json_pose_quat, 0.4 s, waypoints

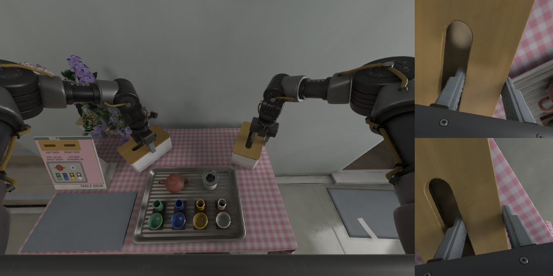R 588 -247 102, -1 -1 -100, -39 -92 1, 48. L 554 271 102, -1 0 -100, -67 -75 1, 48. Base. Head 0 50. Camera 128 0 672, 64 0 -77, 0 -100 0
{"right": {"position": [0.588, -0.247, 0.102], "rotation": [0.004, 0.980, -0.197, -0.004], "gripper": 0.048}, "left": {"position": [0.554, 0.271, 0.102], "rotation": [0.002, 0.934, -0.357, -0.003], "gripper": 0.048}, "base": [0.000, 0.000, 0.000], "head": [0.000, 0.871]}

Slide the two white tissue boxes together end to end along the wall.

{"right": {"position": [0.620, -0.172, 0.102], "rotation": [-0.002, 0.901, -0.433, -0.001], "gripper": 0.038}, "left": {"position": [0.599, 0.225, 0.103], "rotation": [0.000, 0.854, -0.521, 0.002], "gripper": 0.038}, "head": [0.001, 0.872]}
